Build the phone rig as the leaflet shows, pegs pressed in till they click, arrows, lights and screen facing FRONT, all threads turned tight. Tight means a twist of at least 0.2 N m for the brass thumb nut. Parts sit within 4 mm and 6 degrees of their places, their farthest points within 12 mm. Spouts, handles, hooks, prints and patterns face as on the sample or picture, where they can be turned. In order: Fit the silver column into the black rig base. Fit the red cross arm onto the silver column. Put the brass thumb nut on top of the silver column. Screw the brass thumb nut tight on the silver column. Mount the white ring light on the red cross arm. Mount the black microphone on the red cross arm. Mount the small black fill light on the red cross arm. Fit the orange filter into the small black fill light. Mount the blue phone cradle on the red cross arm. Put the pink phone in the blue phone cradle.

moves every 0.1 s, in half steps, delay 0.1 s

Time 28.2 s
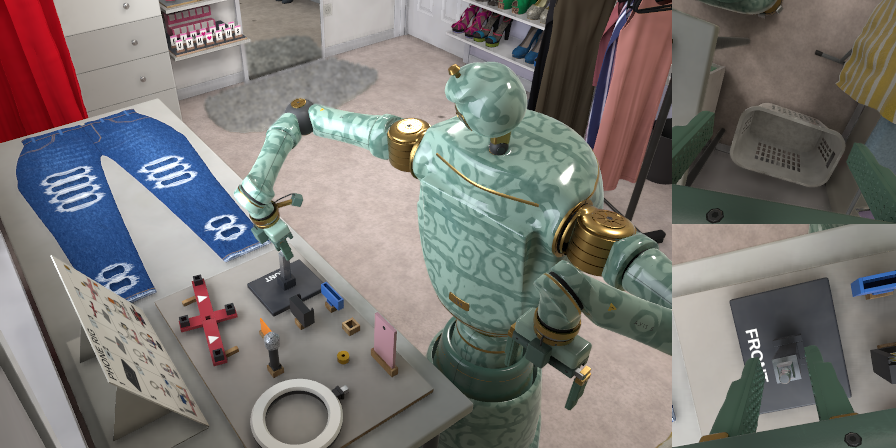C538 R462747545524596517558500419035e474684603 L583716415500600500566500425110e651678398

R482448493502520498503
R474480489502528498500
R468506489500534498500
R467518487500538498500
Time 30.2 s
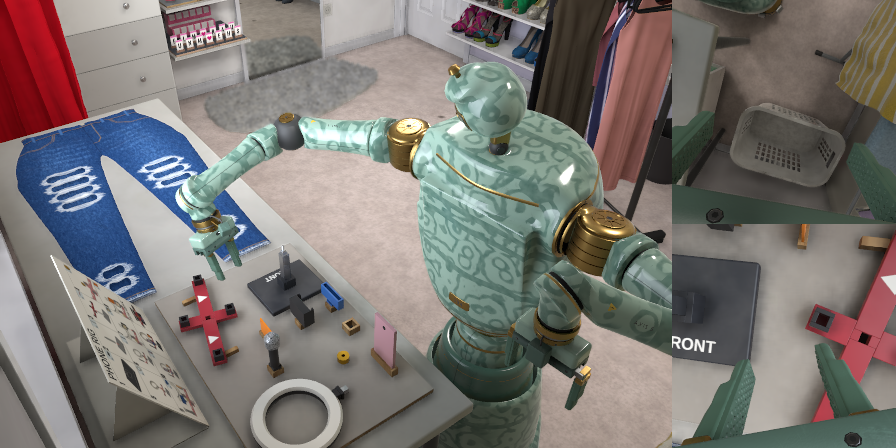C538 R426756532526594479437500423051e466689588 L583716415500600500566500425110e651678398

R463520487498538500504e493502482
R463518487500538500500
R463518487500538500500
R462520488500536500500
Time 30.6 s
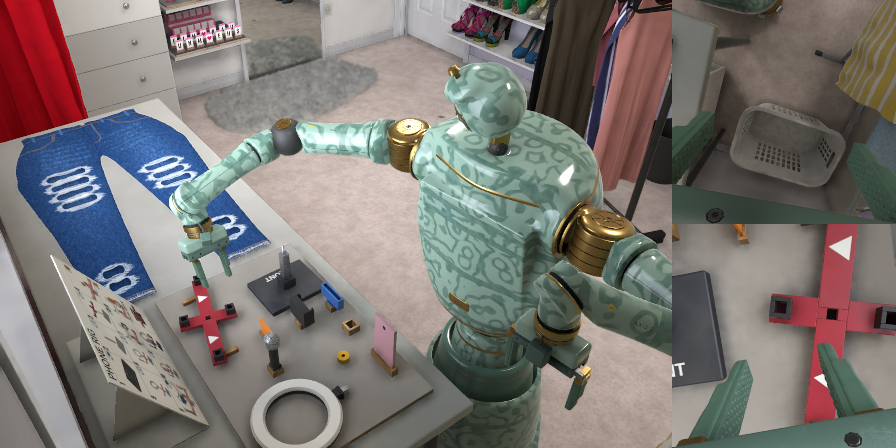C538 R417761529519594472416501447055e465691583 L583716415500600500566500425110e651678398

R464522489498534502500
R475530485498526502500
R487536485500518500503
R496526490
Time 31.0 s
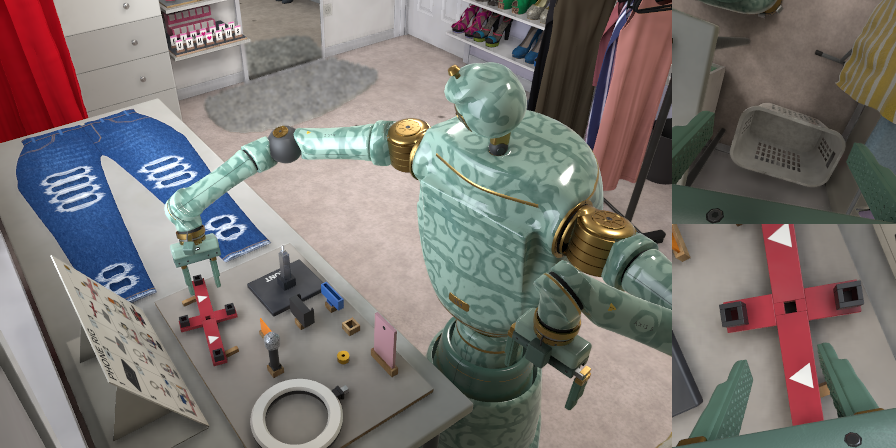C538 R412767526513594468407500463056e464694578 L583716415500600500566500425110e651678398

hold
L502498502
hold
hold
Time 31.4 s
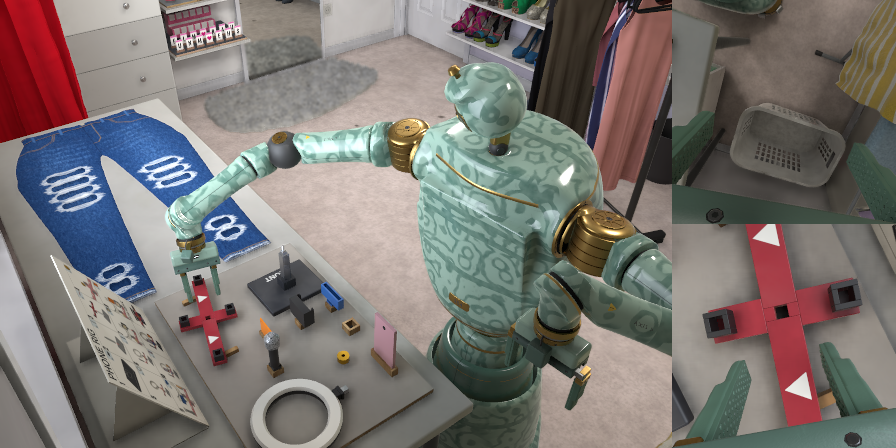C538 R411769525512594468406500465058e464695577 L583716415500600500566500425110e651678398

hold
R496510498500502502500
R494524494498502502500
R498538488
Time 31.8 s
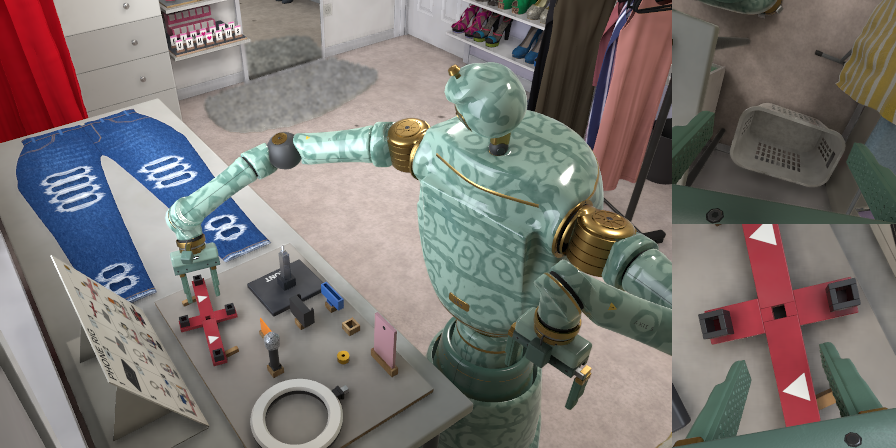C538 R410772525511594467406499466058e464696576 L583716415500600500566500425110e651678398

R503544486
R505536486
R504526490
hold
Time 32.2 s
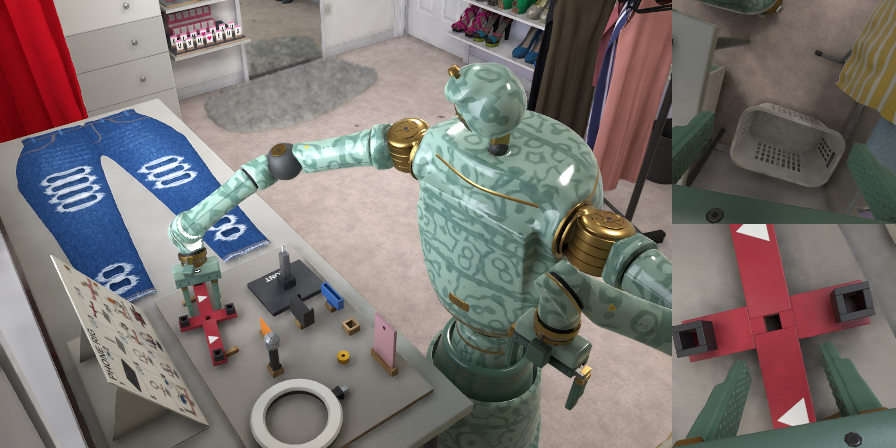C538 R411780522511594467406499466058e464701572 L583716415500600500566500425110e651678398

R502504500
hold
R500498500500500500469
R500498500
hold
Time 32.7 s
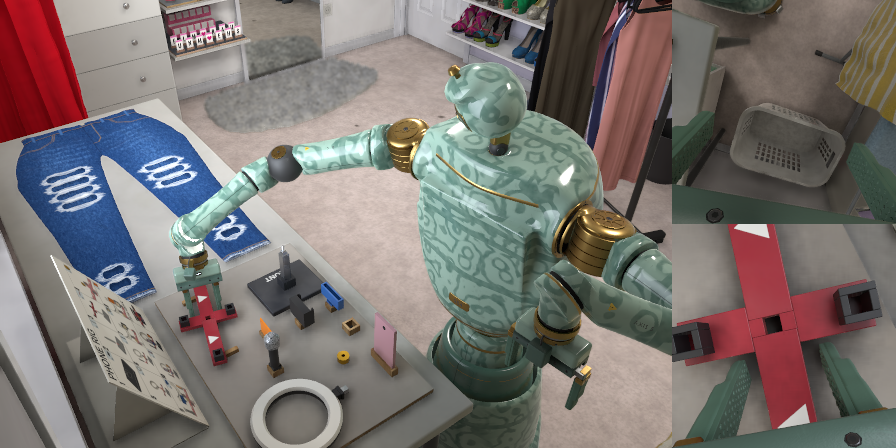C538 R411780522511594467406499466032e464701571 L583716415500600500566500425110e651678398

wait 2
R502498502500500500493
R502498502500500500504
R500498500
hold
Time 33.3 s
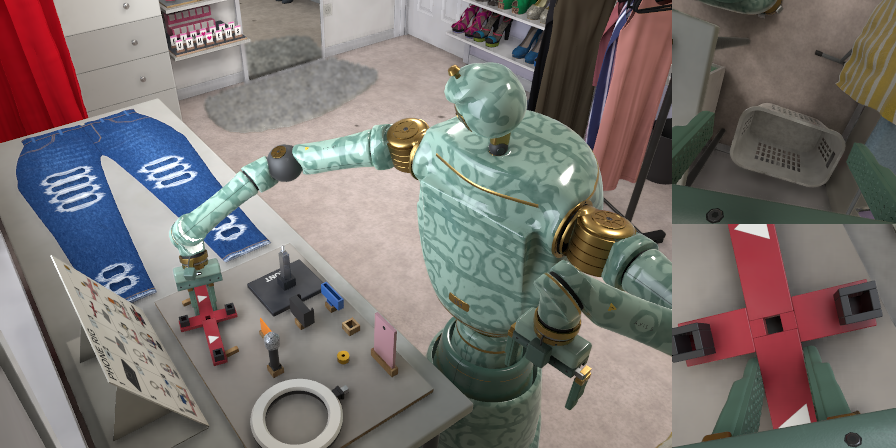C538 R411780522511594467406499466032e464701572 L583716415500600500566500425110e651678398

hold
hold
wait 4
R502468502
R504440502500496500500
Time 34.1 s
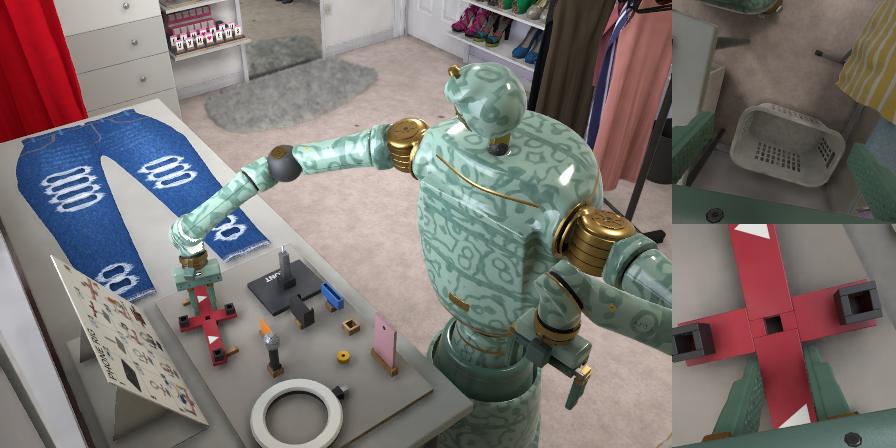C538 R411778522511594467406499466032e464700573 L583716415500600500566500425110e651678398

R510430504500486500500
R518438507500476500500
R524448509500468500500
R528458509500464500500
